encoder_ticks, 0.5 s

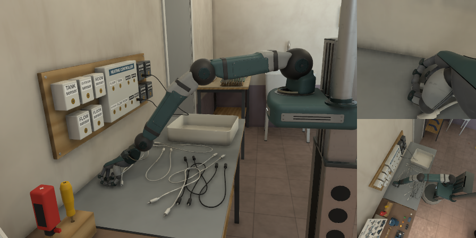R joints -17 85 58 -10 44, 762 246 -4, 15 48 -87, 96 -29 0, 0, tips 18 39 105, 23 51 108, 7 44 64. Torso joints 757. Base. Camera 173 1136 566, 28 -92 -28, -96 -28 -5
1858,3019,2708,1936,2546,0,18,39,105,23,51,108,7,44,64,757,0,0,2048

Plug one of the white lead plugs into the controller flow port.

1874,3002,2753,1912,2549,2,18,32,105,22,58,108,7,44,65,757,0,0,2048
